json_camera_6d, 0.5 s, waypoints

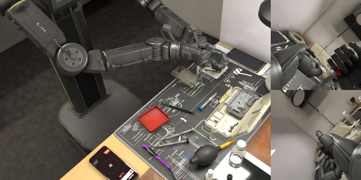R 264 -152 891, 92 -37 10, 33 66 -67, 0, tips 46 84 65, 19 39 48, 4 38 45, -11 35 39, -24 36 53. L 271 -76 927, -24 75 -61, -96 -11 24, 11, tips 15 -22 90, 14 -57 92, 5 -36 62, -8 -34 56, -18 -33 50. Base. Camera 763, -11 -65 -75
{"right": {"position": [0.264, -0.152, 0.891], "rotation": [-0.182, -0.653, -0.735, 0.334, 0.662, -0.671], "gripper": 0.000, "thumb": [0.046, 0.084, 0.065], "index": [0.019, 0.039, 0.048], "middle": [0.004, 0.038, 0.045], "ring": [-0.011, 0.035, 0.039], "little": [-0.024, 0.036, 0.053]}, "left": {"position": [0.271, -0.076, 0.927], "rotation": [-0.115, -0.649, -0.752, -0.965, -0.107, 0.240], "gripper": 0.011, "thumb": [0.015, -0.022, 0.090], "index": [0.014, -0.057, 0.092], "middle": [0.005, -0.036, 0.062], "ring": [-0.008, -0.034, 0.056], "little": [-0.018, -0.033, 0.050]}, "base": [0.000, 0.000, 0.000]}

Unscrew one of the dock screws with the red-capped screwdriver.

{"right": {"position": [0.264, -0.152, 0.891], "rotation": [-0.181, -0.654, -0.735, 0.334, 0.662, -0.671], "gripper": 0.000, "thumb": [0.046, 0.084, 0.065], "index": [0.019, 0.041, 0.047], "middle": [0.004, 0.040, 0.045], "ring": [-0.011, 0.037, 0.038], "little": [-0.024, 0.037, 0.053]}, "left": {"position": [0.235, -0.091, 0.946], "rotation": [-0.115, -0.655, -0.747, -0.789, -0.396, 0.469], "gripper": 0.011, "thumb": [0.014, -0.022, 0.090], "index": [0.015, -0.056, 0.092], "middle": [0.005, -0.036, 0.062], "ring": [-0.008, -0.034, 0.056], "little": [-0.018, -0.033, 0.050]}, "base": [0.000, 0.000, 0.000]}
